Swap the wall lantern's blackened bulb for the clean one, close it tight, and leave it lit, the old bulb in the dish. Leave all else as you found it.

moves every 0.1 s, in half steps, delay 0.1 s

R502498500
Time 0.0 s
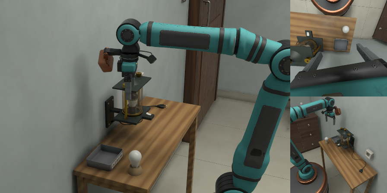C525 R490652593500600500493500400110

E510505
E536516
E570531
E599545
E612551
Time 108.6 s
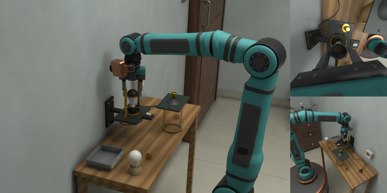C525 R491679646500600500599500489057

R502498500500644500500
R502500499501644502500
R502498499501642502500
R503498497501642501500
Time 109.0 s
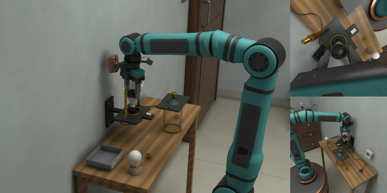C525 R491679646500600500559500419057

R502498497500642500500
R503500499500644500500
R502500498500644500500
R502498500502644500500
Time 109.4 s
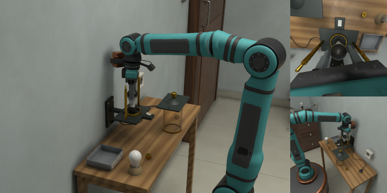C525 R491679646500600499481499402057

R502498499502644499500
R502498499500642500500
R502500499500642500500
R501498498500642500500
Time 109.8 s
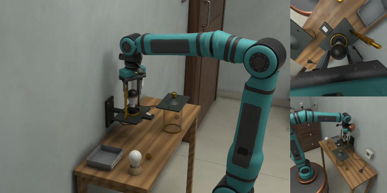C525 R491679646500600500415500447057

R501498498500644500500
R500498498500644500500
R502498498500644500500
R502500500500644498500
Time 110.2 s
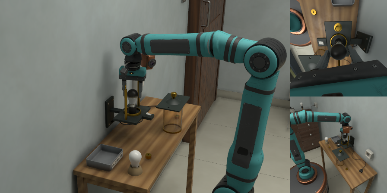C525 R491680646499600500404499527057

R502500499499644498500
R502500499500640500500
R501498499500606500500
hold
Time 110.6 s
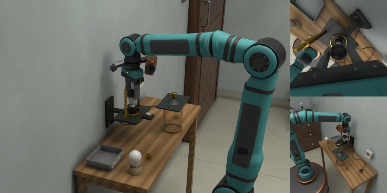C525 R491680646500600500454500589057

hold
R503498499500506500500
hold
hold
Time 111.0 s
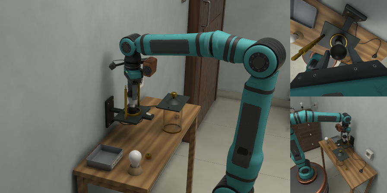C525 R491680646500600500470500595057

hold
R501498498500490500495
R501498498500474500500
R501498498500436500495
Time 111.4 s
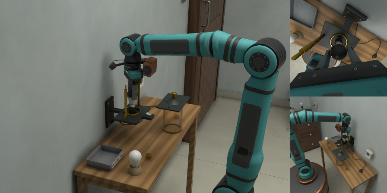C525 R491680646500600500468500595052

R503496499499400502500
R503496499499374502495
R503494499500362500500
R501494499500360500500
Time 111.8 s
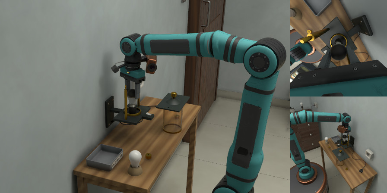C525 R491680646500600500423500563048

R502492499500358500500
R502492499500360500500
R502492498500358500500
R502490498502360500500
